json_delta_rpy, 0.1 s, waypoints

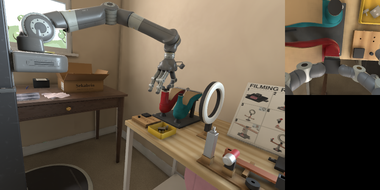R 609 -345 182, 0 0 -100, -100 8 0, 24, tips 0 -26 158, 30 95 176, 0 21 160, -30 95 176. Base. Camera -63 -826 312, 69 69 -22, 72 -69 8

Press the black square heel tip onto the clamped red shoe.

{"arm": {"position": {"x": 0.0, "y": 0.0, "z": -6.0}, "rotation": {"roll": 0.2, "pitch": 0.3, "yaw": 0.0}, "grip": 0.06, "thumb": {"thumb_x": 0.0, "thumb_y": 14.5, "thumb_z": -7.5}, "index": {"index_x": 0.0, "index_y": -0.1, "index_z": 0.1}, "middle": {"middle_x": 0.0, "middle_y": -21.1, "middle_z": -11.0}, "ring": {"ring_x": 0.0, "ring_y": 1.0, "ring_z": 0.0}}, "base": {"forward": 0.9, "left": 0.0, "turn_left": 0.0}}
